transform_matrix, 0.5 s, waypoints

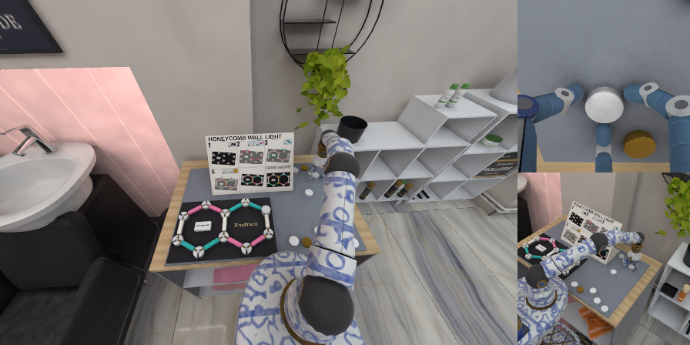R 652 -225 23, 0 0 -100, 50 87 -1, 49, tips 0 -33 146, 28 16 146, -29 16 146. Base. Head -4 47. Camera 19 145 748, 68 -5 -73, -7 -100 0
matrix: -0.868 0.496 -0.002 0.652 0.496 0.868 -0.005 -0.225 0.000 -0.005 -1.000 0.023; gripper: 0.049; thumb: 0.000 -0.033 0.146; index: 0.028 0.016 0.146; middle: -0.029 0.016 0.146
base: 0.000 0.000 0.000
head: -0.071 0.823

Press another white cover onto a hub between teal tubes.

matrix: -0.868 0.496 -0.001 0.653 0.496 0.868 -0.005 -0.225 -0.001 -0.005 -1.000 0.022; gripper: 0.041; thumb: 0.000 -0.030 0.146; index: 0.024 0.014 0.146; middle: -0.024 0.014 0.146
head: -0.073 0.823
